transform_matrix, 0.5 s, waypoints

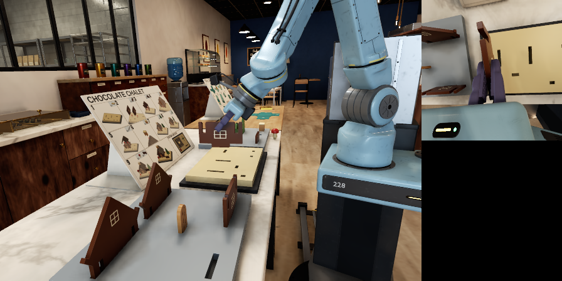R 348 -337 987, 22 -62 -75, -94 -34 0, 7. Base. Camera 925 2 1132, -81 -52 -27, -53 85 -5
matrix: 0.260 -0.940 0.223 0.348 -0.708 -0.342 -0.617 -0.337 0.656 0.003 -0.755 0.987; gripper: 0.007
base: 0.000 0.000 0.000

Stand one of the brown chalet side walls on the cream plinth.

matrix: 0.262 -0.939 0.222 0.350 -0.703 -0.343 -0.623 -0.337 0.661 0.007 -0.750 0.987; gripper: 0.008
base: -0.068 -0.019 -0.092
